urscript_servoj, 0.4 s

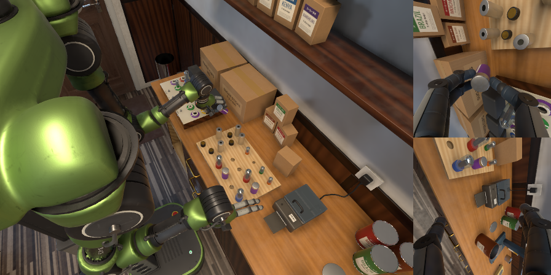R joints 6 -29 141 0 -109 0, 362 -248 206, 68 -7 -73, 73 -8 68, 126, tips 0 -75 146, 12 74 147, -12 74 147. L joints 1 -1 114 -10 -109 -14, 546 251 186, 68 2 -73, -71 23 -66, 23, tips 0 20 144, 12 -19 146, -12 -20 147. Torso joints 781. Base. Camera 160 -416 996, 25 53 -81, 90 -44 -2
servoj([0.0961, -0.5096, 2.4581, 0.0009, -1.8992, 0.0068]) # right
rq_move(0) # right
set_thumb([0.000, -0.075, 0.146]) # right
set_index([0.012, 0.074, 0.147]) # right
set_middle([-0.012, 0.074, 0.147]) # right
servoj([0.0250, -0.0130, 1.9841, -0.1741, -1.8967, -0.2473]) # left
rq_move(209) # left
set_thumb([0.000, 0.020, 0.144]) # left
set_index([0.012, -0.019, 0.146]) # left
set_middle([-0.012, -0.020, 0.147]) # left
set_torso([0.781])
set_base([0.000, 0.000, 0.0000])

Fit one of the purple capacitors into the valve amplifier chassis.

servoj([0.0676, 0.0265, 1.9564, -0.4215, -1.8849, -0.6183]) # left
rq_move(239) # left
set_thumb([0.000, -0.008, 0.131]) # left
set_index([0.012, 0.006, 0.135]) # left
set_middle([-0.012, 0.007, 0.135]) # left
set_base([0.000, 0.000, 0.0002])
